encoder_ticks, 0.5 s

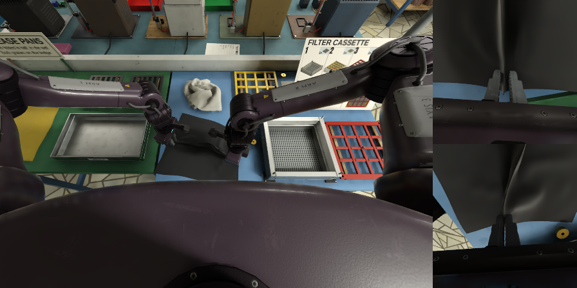R joints 88 23 -117 114 -65 -13 108, 339 -67 57, 0 0 -100, 95 -32 0, 2. L joints 87 40 -123 99 -56 -8 40, 434 197 13, 0 0 -100, -95 30 0, 13. Torso joints 839. Base. Camera 116 1 667, 42 0 -91, 1 -100 0
3051,2309,718,3348,1306,1902,3275,2,3041,2499,653,3176,1411,1963,2505,13,839,0,0,2048

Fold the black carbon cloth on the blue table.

3053,2312,725,3358,1298,1902,3300,0,3061,2513,659,3203,1390,1970,2506,7,839,0,0,2048
